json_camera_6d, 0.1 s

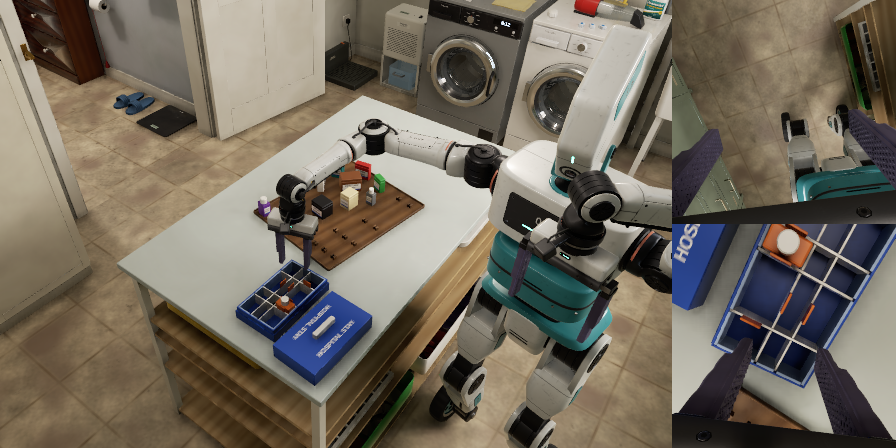R -118 105 1612, -2 75 66, -95 -21 22, 63. L 376 153 1008, -1 75 66, -67 -50 55, 128. Base. Camera 1259, 1 -75 -66
{"right": {"position": [-0.118, 0.105, 1.612], "rotation": [-0.308, 0.622, -0.720, -0.951, -0.215, 0.222], "gripper": 0.063}, "left": {"position": [0.376, 0.153, 1.008], "rotation": [-0.738, 0.439, -0.512, -0.675, -0.496, 0.547], "gripper": 0.128}, "base": [0.000, 0.000, 0.000]}

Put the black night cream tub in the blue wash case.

{"right": {"position": [-0.104, 0.070, 1.657], "rotation": [-0.135, 0.654, -0.744, -0.991, -0.097, 0.095], "gripper": 0.063}, "left": {"position": [0.377, 0.153, 1.008], "rotation": [-0.738, 0.439, -0.513, -0.675, -0.495, 0.547], "gripper": 0.128}, "base": [0.000, 0.000, 0.000]}
